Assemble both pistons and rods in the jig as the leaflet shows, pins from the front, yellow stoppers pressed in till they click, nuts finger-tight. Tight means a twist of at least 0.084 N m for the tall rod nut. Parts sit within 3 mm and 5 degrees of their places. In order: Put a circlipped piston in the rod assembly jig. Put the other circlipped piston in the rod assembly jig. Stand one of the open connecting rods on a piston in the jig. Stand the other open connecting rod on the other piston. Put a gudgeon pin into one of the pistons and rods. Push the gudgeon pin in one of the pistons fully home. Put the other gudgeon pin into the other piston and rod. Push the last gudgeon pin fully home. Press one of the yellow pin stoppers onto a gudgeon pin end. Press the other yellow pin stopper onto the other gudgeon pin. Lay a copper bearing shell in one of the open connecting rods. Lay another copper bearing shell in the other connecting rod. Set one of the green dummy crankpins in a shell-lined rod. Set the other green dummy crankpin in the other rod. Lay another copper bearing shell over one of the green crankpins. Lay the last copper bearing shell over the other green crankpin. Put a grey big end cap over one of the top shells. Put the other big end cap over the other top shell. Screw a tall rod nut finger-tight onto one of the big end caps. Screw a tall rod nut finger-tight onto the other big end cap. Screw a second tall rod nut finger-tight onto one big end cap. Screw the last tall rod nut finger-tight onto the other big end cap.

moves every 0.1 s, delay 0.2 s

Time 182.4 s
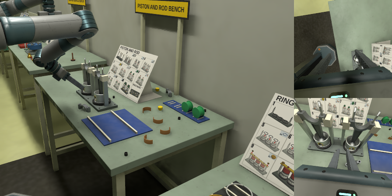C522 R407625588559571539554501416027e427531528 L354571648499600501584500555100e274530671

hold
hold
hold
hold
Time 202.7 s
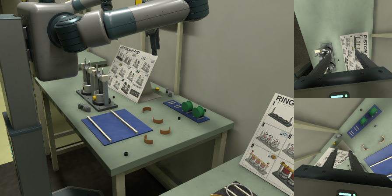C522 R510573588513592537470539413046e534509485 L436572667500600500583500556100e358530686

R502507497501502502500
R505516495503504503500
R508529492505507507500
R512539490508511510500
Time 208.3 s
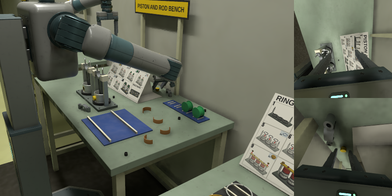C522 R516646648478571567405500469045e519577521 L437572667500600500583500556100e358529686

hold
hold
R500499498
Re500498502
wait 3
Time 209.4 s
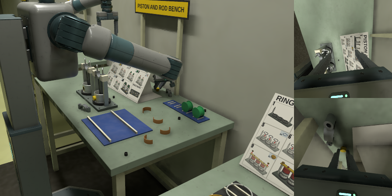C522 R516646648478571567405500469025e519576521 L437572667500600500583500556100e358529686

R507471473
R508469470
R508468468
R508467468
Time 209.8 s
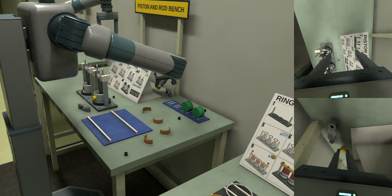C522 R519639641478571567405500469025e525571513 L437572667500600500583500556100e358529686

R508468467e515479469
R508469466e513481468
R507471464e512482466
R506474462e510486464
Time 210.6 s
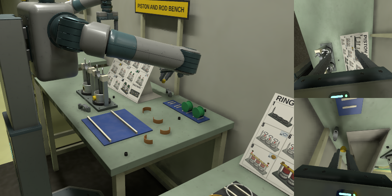C522 R524622620478571567405500469025e533560491 L437572667500600500583500556100e357529686

R499484454499497495500
R496485449498494490500
R493485443497490484500e502476455
R487479437495485477500e502466455
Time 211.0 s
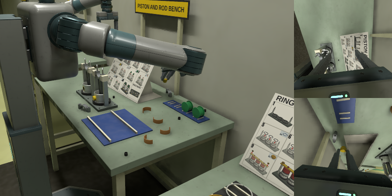C522 R524617607480572566406504467025e535556478 L437572667500600500583500556100e357529686

R481469436492480471500
R473456452489476467500
R468444473487474466500
R466437495486473466500
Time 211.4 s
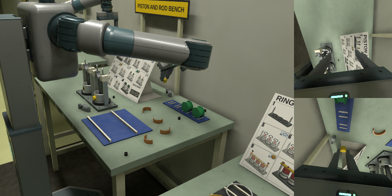C522 R520609589489580559417526450025e536545465 L437572667500600500583500556100e357529686

R467436510485473468500
R469439517485476473500
R471444518487479477500e493437563
R474451515489483483500
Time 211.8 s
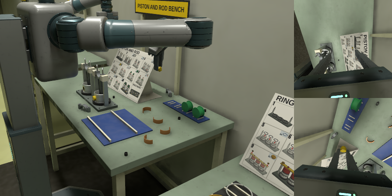C522 R511593588502588548443540429025e537531472 L437572667500600500583500556100e358529686

R478459512492487487500
R483467509494491491500
R487475507496494494500
R492484504
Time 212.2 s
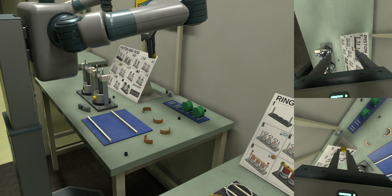C522 R504578593511591539464540416025e534513489 L436572667500600500583500556100e358529686

hold
hold
R499498499
hold
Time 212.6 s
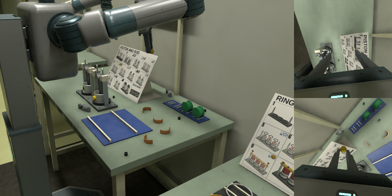C522 R501573595513592537469539413025e532507495 L437572667500600500583500556100e358529686

hold
hold
B496503500
B488508500
B479514499
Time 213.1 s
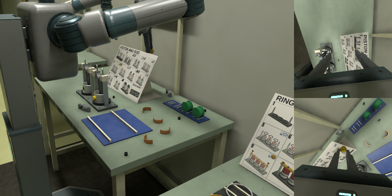C522 R501573595513592537469539413025e532507495 L436572667500600500583500556100e357529686

B471520499
B464525499
B457530499
R499499500 B451533499
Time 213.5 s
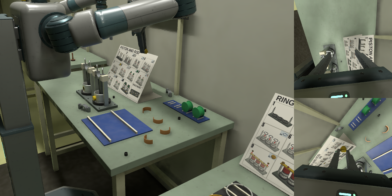C522 R490573595513592537469539414025e523507495 L426572667500600500583500556100e348529686

B447536499
B444538499
B442540499
B441541499
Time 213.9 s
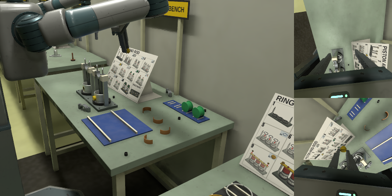C522 R462573596513592537469539414025e492507495 L397572668500600500583500556100e318529688

B441541499
B443539499
B447536499
B452533499
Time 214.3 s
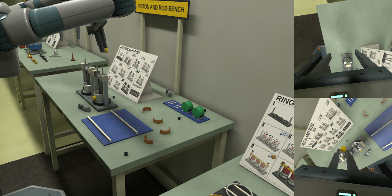C522 R432573596514592537468539414025e463507496 L368572669500600500583500556100e289529689

B457530499
B463525499
B471520500
B480514500
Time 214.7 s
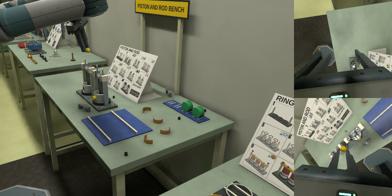C522 R410573597514592537468539414025e440507496 L346572669500600500583500555100e268529690

B488508500
hold
hold
hold
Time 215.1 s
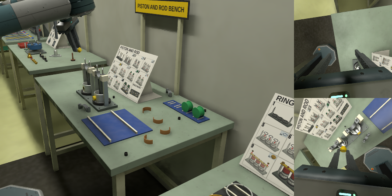C522 R403573597514592537468539414025e433508496 L339572670500600500583500556100e261529690

hold
hold
hold
hold
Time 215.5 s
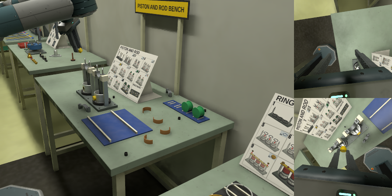C522 R404573597513592537468539414025e433507496 L340572670500600500583500555100e261529690

hold
hold
hold
hold
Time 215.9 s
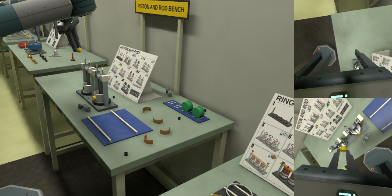C522 R403573597513592537468539414025e433507497 L340572670500600500583500555100e261529690

hold
R497507501500498498500
R495516503500496496500
R491530506499492491500
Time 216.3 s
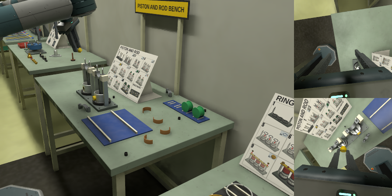C522 R403573597514592537468539414025e433507497 L339572670500600500583500555100e261529690

R488540510499489486500
R485551513497483480500
R482559515495478475500
R481563517493475470500
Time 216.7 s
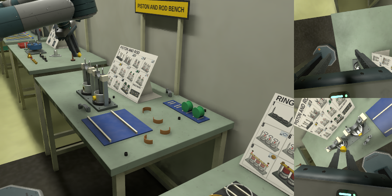C522 R400584600521590537482541411025e433512505 L340572670500600500583500555100e261529690

R481565517491473467500e479523573
R481566517489473466500e470524581
R481567517487473466500
R481566518486476468500
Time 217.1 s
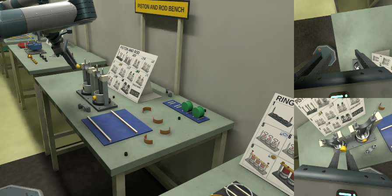C522 R396602605537585538515535407025e429517520 L340572670500600500583500556100e261529690

R482565518486479471500
R487560518489484477500
R493555517491489483500e470546540
R501546516495493490500e485547518
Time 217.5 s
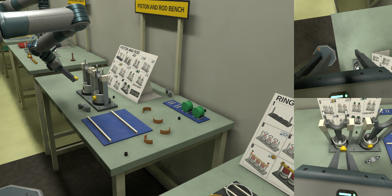C522 R390622611554575538546511412025e417526544 L339572670500600500583500555100e261529690

R508538514e494541505
R512528512e500529498
R512519509e501517497
R509511506e501509498
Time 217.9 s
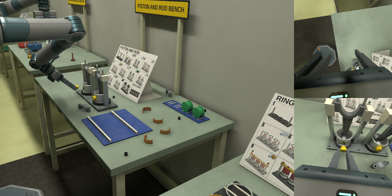C522 R391638616560571538553500416025e410542554 L340572670500600500583500555100e261529690

Re501505498
hold
hold
hold
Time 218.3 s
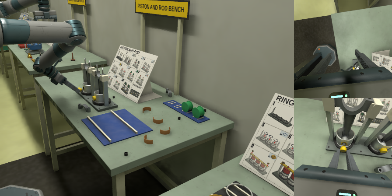C522 R393641618559571538554500416025e410544553 L339572670500600500583500556100e261529690

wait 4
R500499499
R501499500
R503498501
R504498502
R504498502
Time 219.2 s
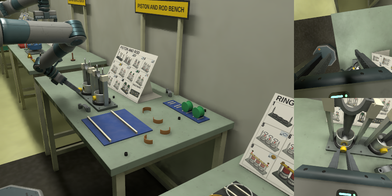C522 R393641619559571538554500416025e410544553 L340572670500600500583500555100e261529690

R504499502
R505499501
R505499502
R505499502
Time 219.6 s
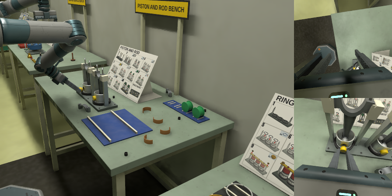C522 R395641620559571538554500416025e410544553 L340572670500600500583500555100e261529690

R505499502
R505499502
R505499502
R507499503
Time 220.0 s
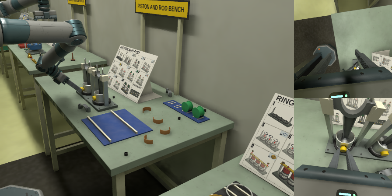C522 R396641620559571538554500416025e411544552 L340572670500600500583500555100e261529690

R508499504
R509499504
hold
hold
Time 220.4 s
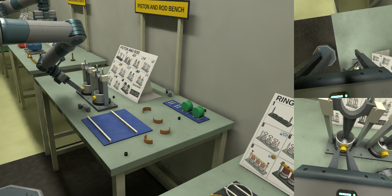C522 R397641621559571538554500416025e411543552 L339572669500600500583500556100e261529690

hold
hold
R501501500500500499540
R499500499
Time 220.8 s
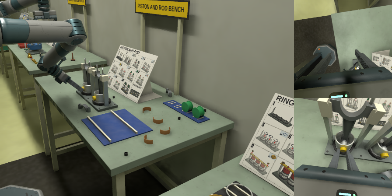C522 R398640621559571538554500416025e411543552 L339572669500600500583500555100e261529690

R493495495500500500500
R488484492
R484470489502503503500
R481457487503505506500
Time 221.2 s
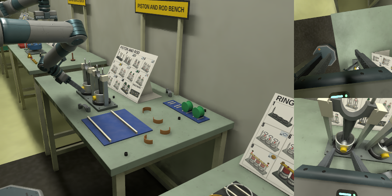C522 R397639621560571538554500416065e411542552 L340572670500600500583500555100e261529690

R482442488504510510500
R486430490505514515500
R491421492506519519500
R496416493507523522500e518454470
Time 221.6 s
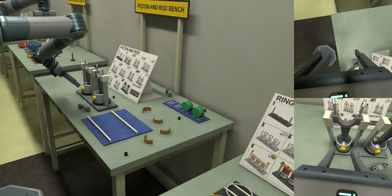C522 R392624618556574536546507412065e414534549 L339572670500600500583500556100e261529690

R505415492507527524500
R515417489507530526500
R532426485506533527500
R548438480505535527500
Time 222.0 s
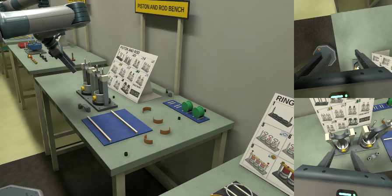C522 R393600616545585528518522404065e420520539 L339572670500600500583500555100e261529690

R563456475504536526500
R572471472502537525500
R578484471501537523500
R579492471499536522500
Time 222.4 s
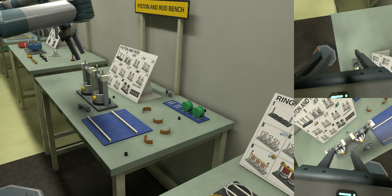C522 R406585611531593519481525405065e426516526 L340572670500600500583500555100e261529690

R579498471498534519500e510510475
R576502472497531516500
R570505474496527513500
R562508476496522510500
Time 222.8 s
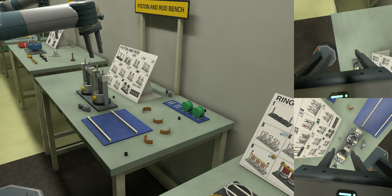C522 R434582602511599508439513422065e432520512 L340572670500600500583500556100e261529690

R551513481497517508500
R540517484497513505500
R526519489498510503500
R515519493498507502500
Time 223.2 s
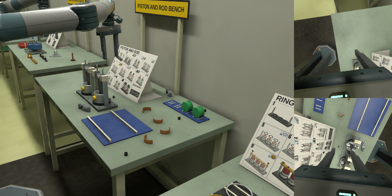C522 R450585597502600502424503435065e433522511 L340572670500600500583500555100e261529690

R506514496
hold
hold
hold
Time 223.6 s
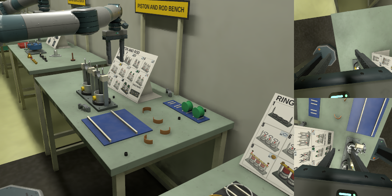C522 R455591595500600500419500441065e433526512 L340572670500600500583500555100e261529690

hold
hold
B503493500
B507482500
B512468501
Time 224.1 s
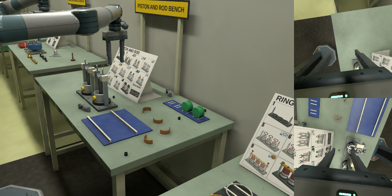C522 R455591595500600500419500441065e433527512 L340572670500600500583500555100e261529690

B517456501
B521447501
B522442501
B523440501
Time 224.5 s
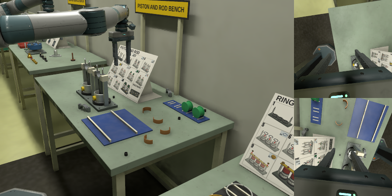C522 R467591586500600500419500441065e443527505 L351572661500600499583500556100e271529682

B522442501
B521447501
B517455501
B514465501
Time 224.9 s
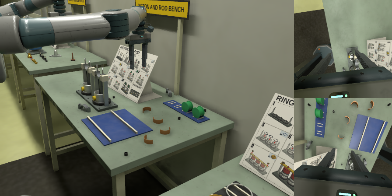C522 R490591569500600500419500441065e469526486 L375572643500600500583500556100e295529663

B508478500
hold
hold
hold
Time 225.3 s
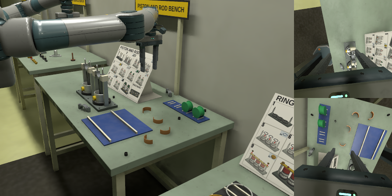C522 R500592562499600500419500441065e478526480 L384572636499600500583500556100e304529657

hold
hold
hold
hold
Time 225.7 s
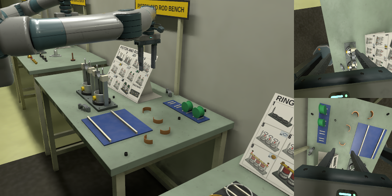C522 R498591564500600500419500441065e477526480 L382572638500600499583500556100e304529657

hold
hold
hold
hold
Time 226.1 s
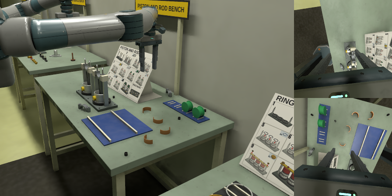C522 R499591563500600500419500441065e477526480 L383572637500600500583500556100e304529657

hold
hold
hold
R499508499
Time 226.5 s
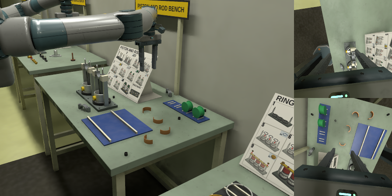C522 R498591563500600500419500441065e477526480 L383572637500600500583500556100e304529657

R499519499
R499534499
R499546499
R500558499
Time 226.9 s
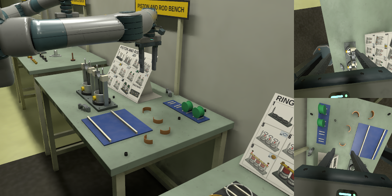C522 R498596563500600500419500441065e477529480 L383572637500600500583500556100e304529657

R499566500e498537506
R499567500e496537506
R499564499e496533509
R499555499e495531507
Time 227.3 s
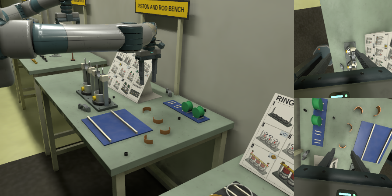C522 R498614564500600500419500441065e477540481 L383572637500600500583500556100e304530657

R500547499e495527508
R499537499
R500528499
R499517499
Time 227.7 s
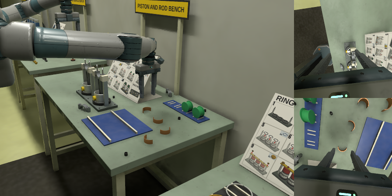C522 R498629564500600500419499441065e476546482 L383572637500600500583500556100e304529657

hold
hold
hold
hold
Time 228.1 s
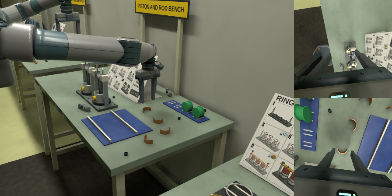C522 R498635564500600500419500441065e475550483 L383572637500600500583500556100e304530657

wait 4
R501508498500501500500
R501516497500503500500
R501526497500504500500
R501530497500504500500
R501529497
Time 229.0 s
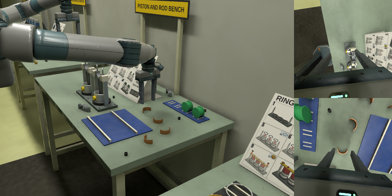C522 R498637564500600500419500441065e475552483 L383572637500600500583500556100e304530657

R501523498
R500515498
hold
hold
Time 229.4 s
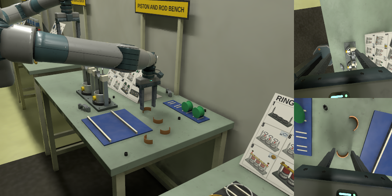C522 R499646564500600500417500444065e474558485 L383572637500600500583500556100e304530657

hold
hold
R499499498500500500460
R499499498500500500460
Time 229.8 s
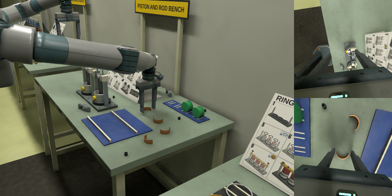C522 R499648564500600500417500444065e473558485 L383572637500600500583500556100e304530657

R499499498500501500460
R500499499501501500490
R500499499501500500490
R500499499500500500490
